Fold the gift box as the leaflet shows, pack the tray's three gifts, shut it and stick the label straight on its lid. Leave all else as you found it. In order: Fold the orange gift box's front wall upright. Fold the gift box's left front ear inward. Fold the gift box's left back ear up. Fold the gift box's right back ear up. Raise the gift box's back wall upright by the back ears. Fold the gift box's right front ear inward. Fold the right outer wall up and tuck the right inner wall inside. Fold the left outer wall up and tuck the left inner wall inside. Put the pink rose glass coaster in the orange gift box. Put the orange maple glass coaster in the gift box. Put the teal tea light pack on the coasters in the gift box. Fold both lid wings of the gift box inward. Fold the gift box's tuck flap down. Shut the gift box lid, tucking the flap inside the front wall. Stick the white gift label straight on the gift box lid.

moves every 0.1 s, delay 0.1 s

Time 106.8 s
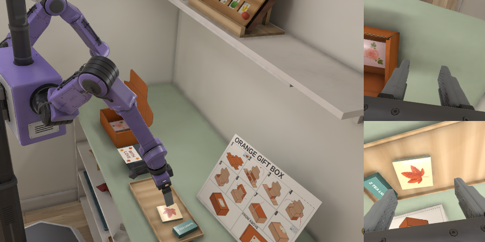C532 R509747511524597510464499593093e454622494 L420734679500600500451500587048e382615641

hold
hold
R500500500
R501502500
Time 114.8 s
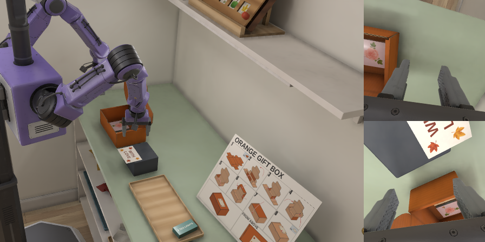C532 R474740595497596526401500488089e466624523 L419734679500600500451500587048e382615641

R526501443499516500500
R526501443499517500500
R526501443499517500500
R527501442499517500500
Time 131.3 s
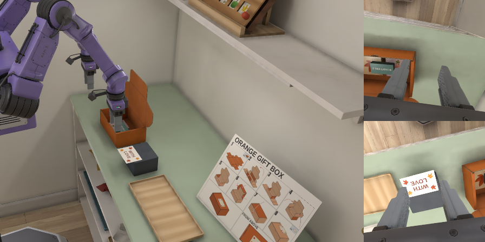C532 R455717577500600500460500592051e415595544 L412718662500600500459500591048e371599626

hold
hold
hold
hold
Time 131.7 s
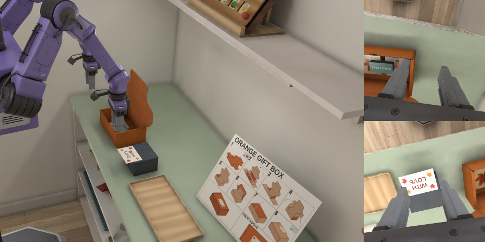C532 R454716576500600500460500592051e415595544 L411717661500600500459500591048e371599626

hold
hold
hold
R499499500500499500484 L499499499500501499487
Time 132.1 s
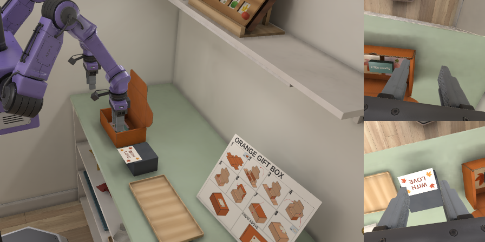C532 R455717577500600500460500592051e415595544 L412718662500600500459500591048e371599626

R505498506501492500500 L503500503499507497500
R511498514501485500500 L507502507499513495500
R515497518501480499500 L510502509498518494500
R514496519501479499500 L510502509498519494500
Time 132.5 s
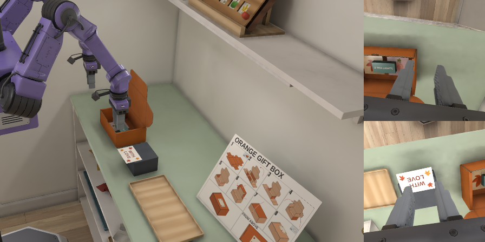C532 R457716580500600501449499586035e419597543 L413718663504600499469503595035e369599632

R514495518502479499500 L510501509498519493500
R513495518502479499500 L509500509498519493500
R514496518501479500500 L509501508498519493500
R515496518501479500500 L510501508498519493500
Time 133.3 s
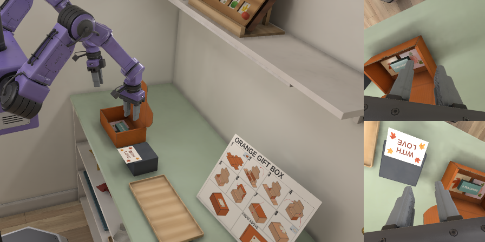C532 R469713593500600505411498546035e430603542 L421719669517598487520510597035e361603653

R514496518502479499500 L509501508498519493500
R514496518502479499500 L510501508498519493500
R514496518501479499500 L511500510498519493500
R514496518501479499500 L512499511498519493500
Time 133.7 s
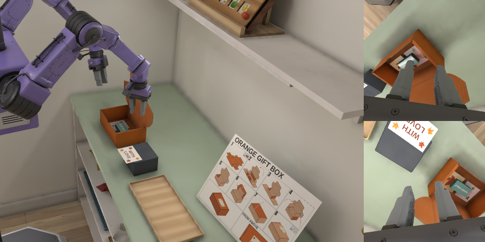C532 R474712600499600507402498520035e436607542 L425720672522595479545510589035e357609662

R514496518501479500500 L512498513498519493500
R514497518502479500500 L514495516498518493500
R514498518502479500500 L518490522498518493500
R514499518502479499500 L522485529498519493500
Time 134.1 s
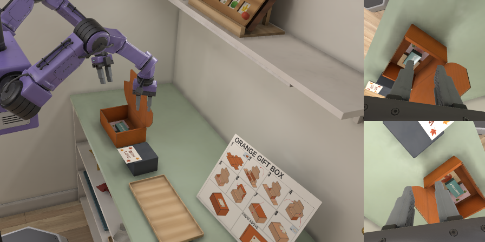C532 R480710606497600508400498493035e441614542 L430719678524593470566507575035e356617670

R513501519502479499500 L526484532498519493500
R513504519502479499500 L529487532498518493500
R512506519502479499500 L530494526499516494500
R511507518501481499500 L529500519499514494500
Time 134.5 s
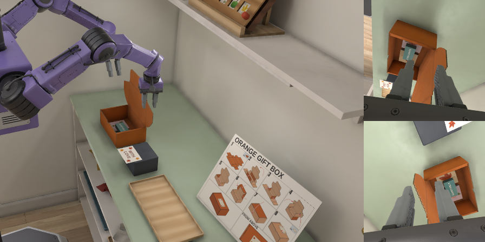C532 R485711613496600509406499466035e446622545 L440713689523589462582503557035e362630673

R507505511501487500500 L520502510
R503503505 L509501504500503498500
R500500500
hold
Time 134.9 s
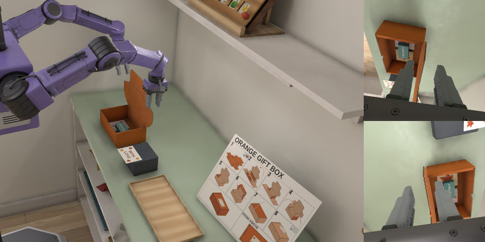C532 R488713617494599509412499452035e447627547 L447714692522588459588500548035e367637673

hold
hold
hold
R501500501 L501501501
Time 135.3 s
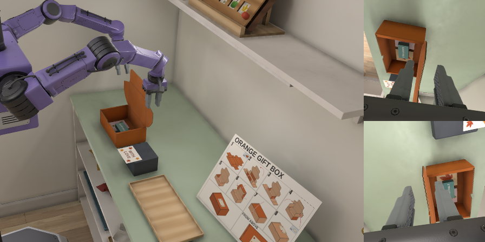C532 R488713617495599509412500452035e447627547 L446714692523588459588500548035e367637673

hold
hold
hold
hold
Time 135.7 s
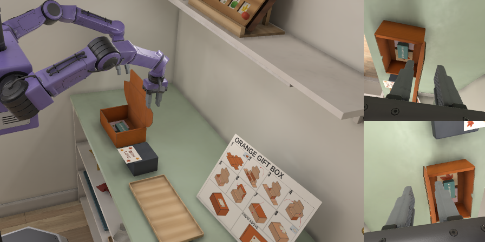C532 R488713617495599509412500452035e447627547 L447714692523588459588500548035e367637673

R500512502500499500495 L503510496500500500495
R500523504499499500500 L506520492499500501500
R500530504 L507525490
R500526504 L507523491
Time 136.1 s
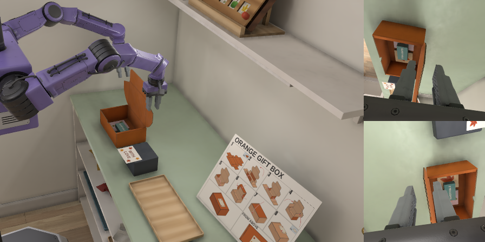C532 R488719618494599508413499451030e448632550 L448720690522588458588501548030e370641672

R500517503500500501500 L505515494
hold
hold
hold
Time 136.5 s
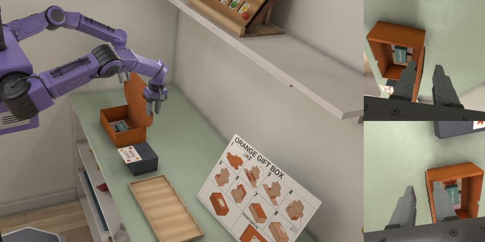C532 R488724619494599508413498451030e448635551 L449723689522588458588501548030e371643672

hold
R500500500
hold
hold
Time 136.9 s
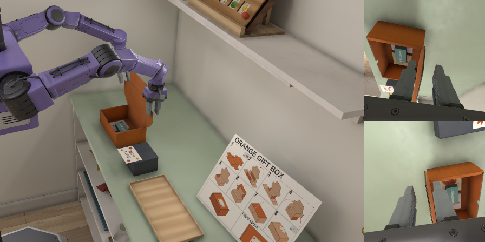C532 R488724619494599508413498451030e448635551 L449724689522588458588501548030e371643672

L499499499
hold
hold
hold
R500500500500500500470 L500500500500500501470
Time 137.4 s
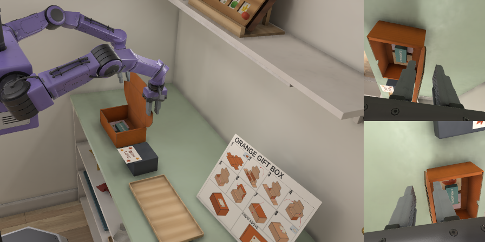C532 R488724619494599508413499451030e448635551 L449723688522588458588501548030e371642672

hold
L500500500500500500500
hold
hold
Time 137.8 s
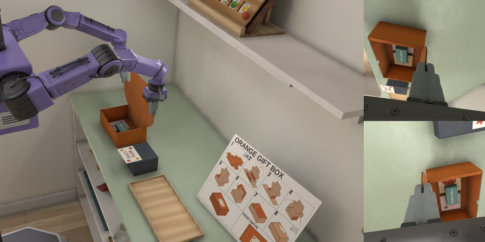C532 R488724619493599508413498451002e448635551 L449723689521588458588502548002e371643672

Re506504494
Re512510489
R500500500e515513484
Re514514484
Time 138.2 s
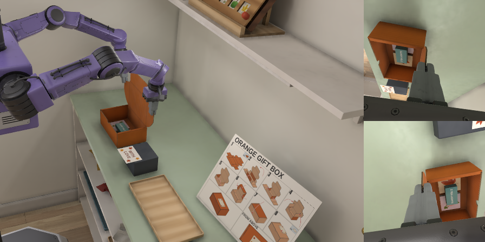C532 R488724619494599508413498451002e451638548 L449723689521588458588502548002e371643672

Re515519485
R500500500501499500500e514521485
Re512521487
Re511524488
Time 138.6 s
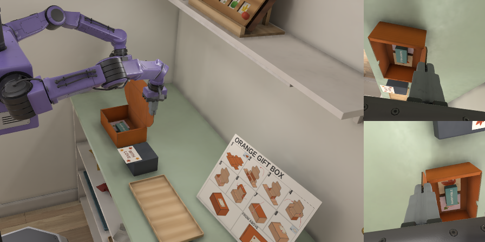C532 R488724619494600507413499451002e455645542 L449723689521588458588501548002e371642672

Re509524488
Re508527490
Re506526491
R499500501e503528493 Le499502501
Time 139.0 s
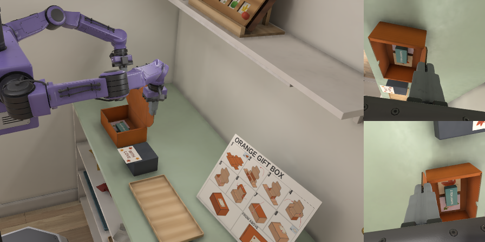C532 R488724619494600507413499451002e458654539 L449723689521589459588501548002e371642671

R498500500501504501500e502523491 L498500499499496500500
R495500498501511501500 L495500497499489500500
R492500496501517501500 L493500495500483500500
R489500496501521500500 L491500493500479500500e484471501
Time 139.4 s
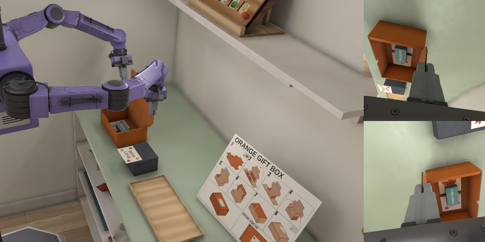C532 R487723618495600508409499458002e459659536 L448723688525589461583501555002e368637673

R489500497501522500500 L491500492500478500500e486471498
R490500498501522501500 L492500492499478501500
R490500499500521501500 L493500491499479501500
R490500500500521501500 L494500491499479501500
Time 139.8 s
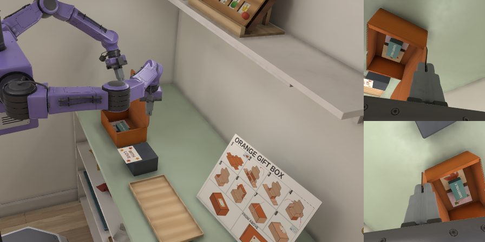C532 R483723617498600509401500485002e460657532 L445723685535589469565501576002e362627672

R490500500500521501500e501496496 L494500490500479501500
R489500501500522501500e501498497 L495500490500479501500
R489500501500522500500 L496500489500479501500
R490500502500521500500 L497499489500479501500
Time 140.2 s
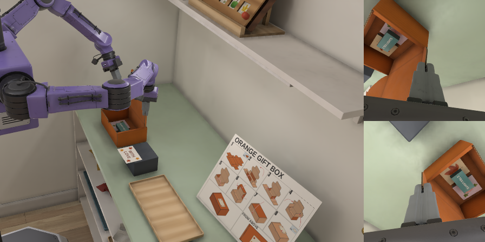C532 R479723617501600509401499513002e461655531 L443723682542589480541501591002e361619668

R490500503500521500500 L497499488500479501500
R490500503500521500500 L498499488500479501500
R490500504500521500500 L499500488500480501500
R490500504500521500500e498496504 L500499488500480501500
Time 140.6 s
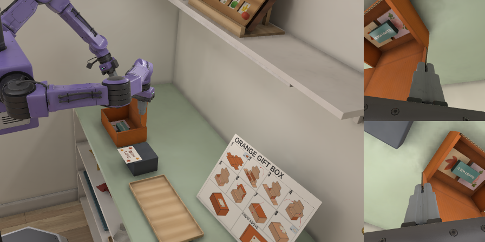C532 R476723618504600508408500540002e460651533 L442723678546589493514501599002e363612661

R491500505500521500500 L500499488500480501500
R491500506500521500500 L501499488500479501500
R492500506500521500500 L502500488500479501500
R492500506500521500500 L503500488500479500500
